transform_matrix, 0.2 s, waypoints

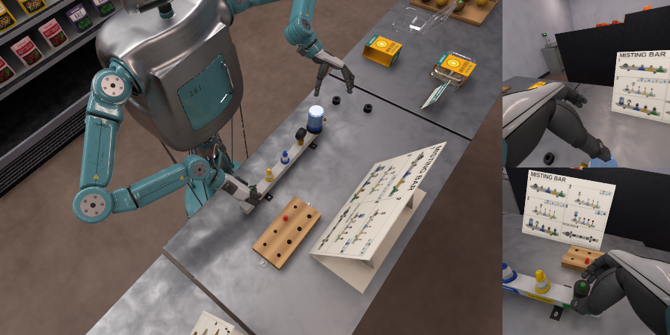R 389 -122 96, 1 51 -86, 99 -14 -8, 44, tips 15 17 125, 22 76 126, 4 77 126. L 424 281 233, 37 -39 -84, -75 -66 -2, 94, tips 15 8 124, 21 -101 126, 4 -101 126. Base. Camera 775 -449 1049, -39 35 -85, 76 64 -9
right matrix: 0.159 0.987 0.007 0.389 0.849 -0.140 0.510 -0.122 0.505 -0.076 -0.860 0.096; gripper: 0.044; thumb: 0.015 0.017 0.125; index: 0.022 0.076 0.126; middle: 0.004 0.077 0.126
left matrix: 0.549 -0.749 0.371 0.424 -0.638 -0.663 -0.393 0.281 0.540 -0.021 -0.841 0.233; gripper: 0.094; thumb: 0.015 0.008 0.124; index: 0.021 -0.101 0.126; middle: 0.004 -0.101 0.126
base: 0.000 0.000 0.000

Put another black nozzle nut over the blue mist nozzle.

right matrix: 0.174 0.985 0.015 0.389 0.846 -0.157 0.510 -0.131 0.505 -0.076 -0.860 0.111; middle: 0.004 0.076 0.125
left matrix: 0.538 -0.661 0.523 0.455 -0.536 -0.747 -0.392 0.287 0.650 -0.069 -0.757 0.236; gripper: 0.073; thumb: 0.015 -0.004 0.125; index: 0.021 -0.089 0.126; middle: 0.004 -0.090 0.125
